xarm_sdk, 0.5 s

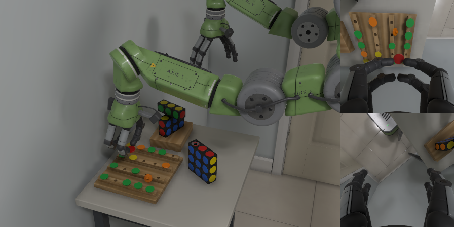R 460 -260 967, 0 0 -100, 65 76 0, 126, tips 18 -74 147, 18 74 147, -18 74 147, -18 -74 147. L 579 188 898, 15 0 -99, 4 100 0, 16, tips 19 19 131, 18 -14 131, -18 -11 128, -18 8 129. Base. Camera 156 949 1518, 31 -80 -52, -94 -35 -2
right.set_servo_cartesian([460.0, -259.9, 966.5, 180.0, 0.0, 139.1])
right.set_gripper_position(850)
right.move_thumb(18.4, -73.8, 146.7)
right.move_index(18.4, 73.7, 146.7)
right.move_middle(-18.4, 73.7, 146.7)
right.move_ring(-18.4, -73.7, 146.7)
left.set_servo_cartesian([578.8, 187.9, 898.0, 179.9, 8.4, 177.4])
left.set_gripper_position(111)
left.move_thumb(18.5, 18.8, 131.2)
left.move_index(18.4, -13.7, 131.1)
left.move_middle(-18.4, -10.7, 128.5)
left.move_ring(-18.4, 8.1, 128.8)
base.move(0.0, 0.0, 0.0)

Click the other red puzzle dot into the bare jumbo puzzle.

right.set_servo_cartesian([460.2, -260.0, 966.4, 179.9, 0.1, 139.1])
right.move_middle(-18.4, 73.6, 146.7)
left.set_servo_cartesian([490.7, 117.3, 909.2, 180.0, 7.9, 177.5])
left.set_gripper_position(11)
left.move_thumb(18.5, 13.8, 128.2)
left.move_index(18.4, -7.2, 127.5)
left.move_middle(-18.4, -9.6, 127.9)
left.move_ring(-18.4, 6.5, 128.0)
